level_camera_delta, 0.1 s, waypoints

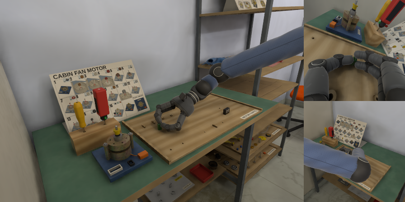R 6 406 694, -80 44 -40, -56 -34 75, 1, tips 0 -13 158, 15 8 159, -15 12 160. Base. Camera 445, -3 39 92, 100 7 0

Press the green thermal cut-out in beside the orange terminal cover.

R500500500500498499499t500502499i500500500m500496498 B500500500
